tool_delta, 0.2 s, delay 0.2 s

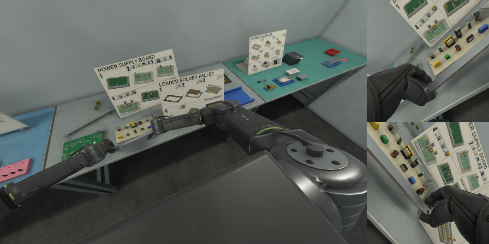R -128 638 397, 22 97 13, -49 -1 87, 12, tips 13 27 104, 20 52 105, 6 52 105, -8 34 48, -18 34 44. L -386 636 251, 0 100 0, 49 1 -87, 12, tips 13 -27 104, 21 -51 105, 5 -51 105, -8 -34 48, -18 -34 44. Base. Camera 1500, 0 83 56, 100 0 0

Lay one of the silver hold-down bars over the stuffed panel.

R434522415499500497488t504527488i497485494m499487494r499501499l500501499 L543486400500500497489t503473488i497514494m499515493r499499499l500499499 B500500500
